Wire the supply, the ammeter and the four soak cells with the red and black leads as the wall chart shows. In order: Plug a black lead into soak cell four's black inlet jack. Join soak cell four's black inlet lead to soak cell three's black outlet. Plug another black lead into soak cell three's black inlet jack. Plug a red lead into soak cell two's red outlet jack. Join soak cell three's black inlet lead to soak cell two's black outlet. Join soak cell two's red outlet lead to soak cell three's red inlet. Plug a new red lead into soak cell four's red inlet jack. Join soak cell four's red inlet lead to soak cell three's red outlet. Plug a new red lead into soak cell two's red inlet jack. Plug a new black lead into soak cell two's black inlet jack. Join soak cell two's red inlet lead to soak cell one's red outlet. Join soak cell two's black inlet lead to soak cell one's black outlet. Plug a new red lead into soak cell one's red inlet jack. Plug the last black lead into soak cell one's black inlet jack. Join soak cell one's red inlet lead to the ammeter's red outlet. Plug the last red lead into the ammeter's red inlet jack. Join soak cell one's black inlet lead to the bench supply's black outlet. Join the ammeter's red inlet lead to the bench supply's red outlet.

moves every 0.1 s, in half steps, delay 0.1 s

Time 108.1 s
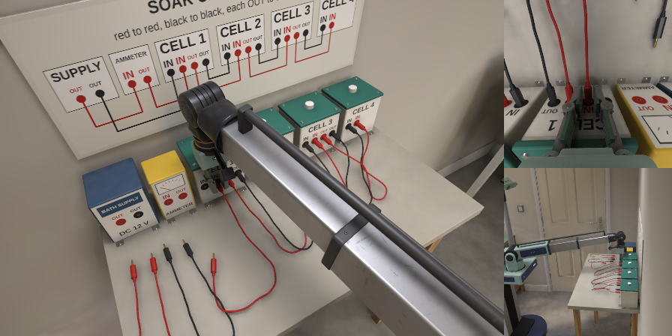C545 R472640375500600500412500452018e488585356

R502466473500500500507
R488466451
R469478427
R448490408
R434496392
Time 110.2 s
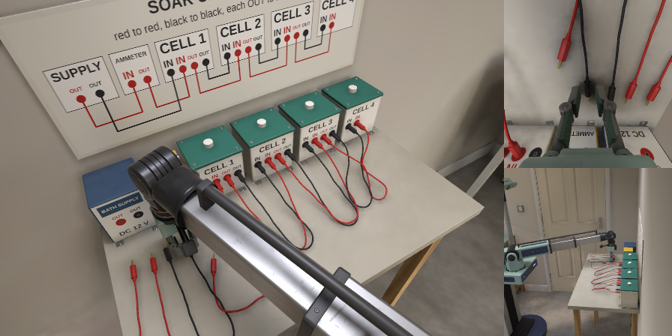C545 R455651340500600499415500448025e474594324

hold
hold
R500500500500500500475
hold
hold
hold
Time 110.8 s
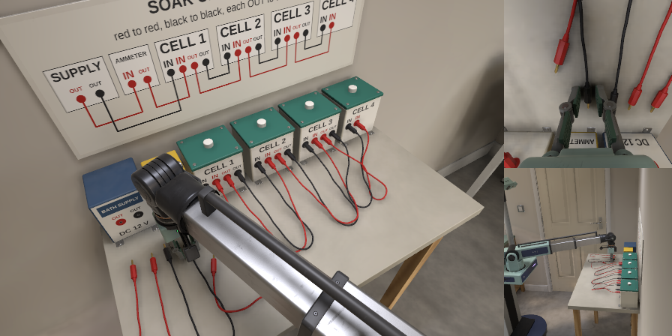C545 R455653340500600499415500448024e474598324

hold
hold
hold
hold
R501476503
R503452507500502500500
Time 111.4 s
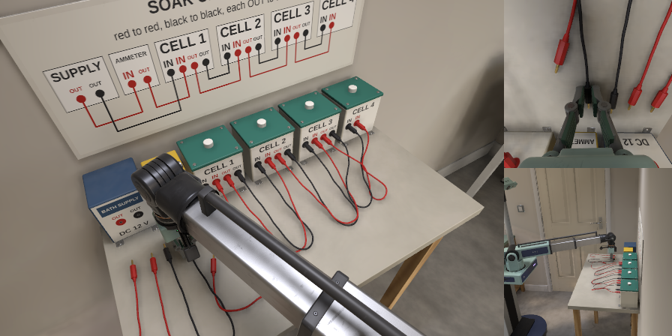C545 R455653340500600499415500448011e474598324

R515436521
R529436541500504500500
R547450566500506500500
R560464586500506500500
R561478596500506500500
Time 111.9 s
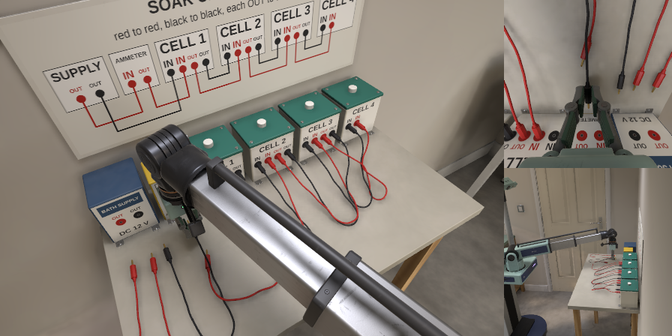C545 R460642347500600499413500450011e477588329

R555486599
R533492585501504498500
R509498566
R497500540
hold
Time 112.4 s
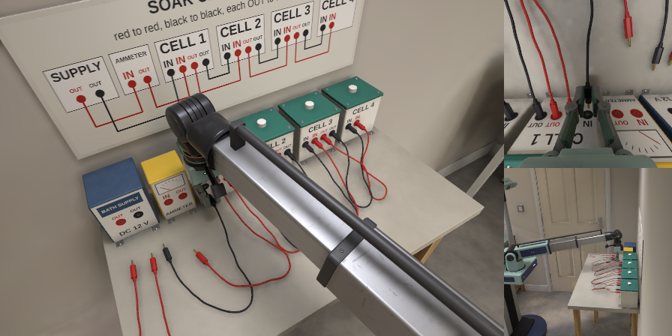C545 R468639365500600499412500452011e485585346

hold
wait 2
R499500502
R498500503
R496502507
R495502511
